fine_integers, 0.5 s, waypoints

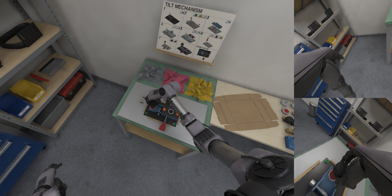R 528 -316 868, -1 0 -100, 73 68 -1, 45, tips 14 16 124, 23 75 125, 5 76 125, -11 40 64, -27 38 58. L 455 339 888, 0 0 -100, -100 0 0, 96, tips 15 12 123, 26 -105 124, 5 -106 125, -16 -106 122, -40 -102 103. Base. Head -36 60. Camera 214 -39 1668, 41 -29 -87, -58 -81 0
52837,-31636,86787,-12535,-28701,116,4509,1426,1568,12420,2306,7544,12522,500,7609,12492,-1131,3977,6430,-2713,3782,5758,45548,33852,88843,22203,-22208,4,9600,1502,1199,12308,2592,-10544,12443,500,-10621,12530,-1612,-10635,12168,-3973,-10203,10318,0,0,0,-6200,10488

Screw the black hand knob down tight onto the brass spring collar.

53075,-31558,86823,-24340,-19880,18,2925,1828,5098,11416,2204,5727,12116,500,5794,11991,-1137,3979,5870,-2716,3780,5380,45574,33864,88860,22212,-22215,4,9600,1500,1198,12309,2592,-10543,12444,500,-10620,12530,-1612,-10635,12168,-3972,-10203,10318,-3,10,1,-6184,10490
